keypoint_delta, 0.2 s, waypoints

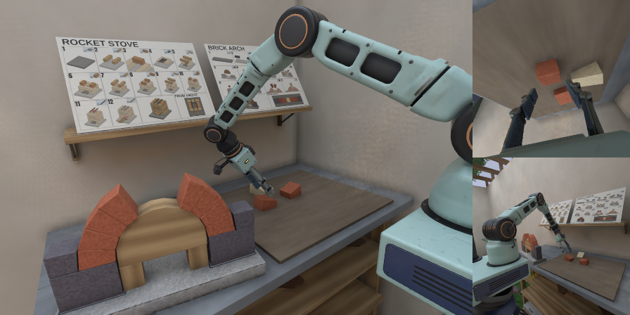R 75 350 824, 50 82 27, -47 0 88, 71. Base. Camera 1222, -1 27 96, 100 5 0

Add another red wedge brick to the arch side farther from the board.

R501503501499501500499501500 B500500500
